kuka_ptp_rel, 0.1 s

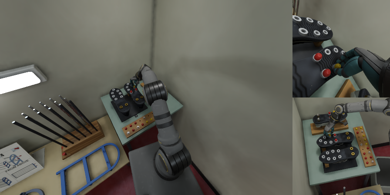R joints -7 42 -19 72 51 47 -68, 634 30 938, 0 0 -100, 82 57 0, 14, tips 13 26 104, 21 53 106, 5 53 106. Torso joints 520. Base. Camera 14 134 1490, 63 -21 -75, -32 -95 0

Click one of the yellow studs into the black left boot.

PTP_REL {A1 -0.06, A2 -0.29, A3 -0.17, A4 -0.27, A5 -0.32, A6 0.46, A7 0.46}
GRIP(21.7)
SET_thumb({thumb_x 0.0, thumb_y -1.4, thumb_z 0.0})
SET_index({index_x -1.0, index_y 3.8, index_z -1.0})
SET_middle({middle_x 0.0, middle_y 1.7, middle_z -1.0})
